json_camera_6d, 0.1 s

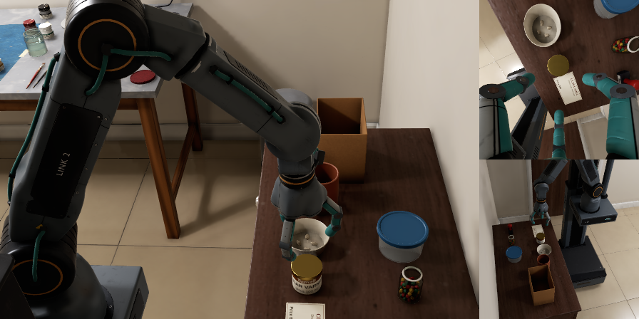R 114 135 1030, 13 71 69, 54 53 -65, 84, tips 0 -51 146, 43 25 146, -43 25 146. Camera 921, -8 -79 -61
{"arm": {"position": [0.114, 0.135, 1.030], "rotation": [0.834, -0.456, 0.311, 0.536, 0.534, -0.654], "gripper": 0.084, "thumb": [0.000, -0.051, 0.146], "index": [0.043, 0.025, 0.146], "middle": [-0.043, 0.025, 0.146]}}

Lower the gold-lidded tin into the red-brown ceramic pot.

{"arm": {"position": [0.122, 0.153, 1.064], "rotation": [0.531, -0.644, 0.551, 0.843, 0.334, -0.422], "gripper": 0.085, "thumb": [0.000, -0.051, 0.146], "index": [0.043, 0.025, 0.147], "middle": [-0.043, 0.025, 0.147]}}
